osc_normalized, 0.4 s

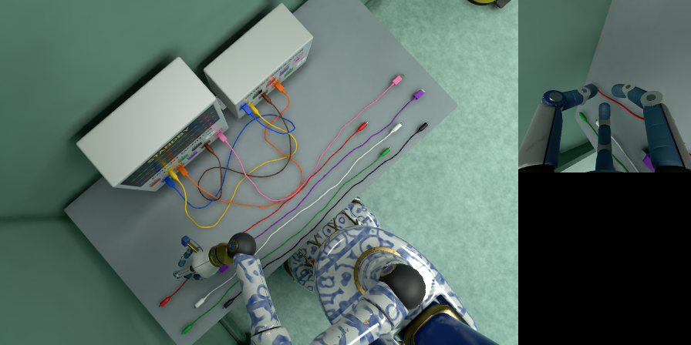R 454 433 91, 22 78 -59, -15 -57 -81, 24, tips 0 -20 146, 17 10 146, -17 10 147. Base. Camera 454 126 1274, 6 -5 -100, -66 -75 0

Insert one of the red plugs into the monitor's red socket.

[-0.196, 0.428, -0.151, 0.002, 0.014, 0.340, 0.65, 0.000, 0.000, 0.000, 0.000, 0.000, 0.000, 0.000, 0.000, 0.000, 0.000, 0.000, 0.000]
